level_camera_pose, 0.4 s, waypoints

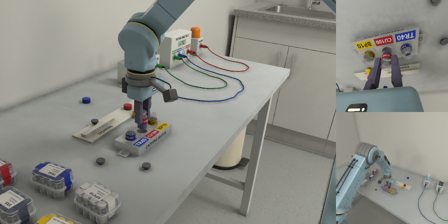R -44 361 735, 1 100 0, -49 0 -87, 22. Camera 424, 3 42 91, 100 -6 0
R489590434501600500451500413022

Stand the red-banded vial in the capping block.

R489591434501600500451501413000
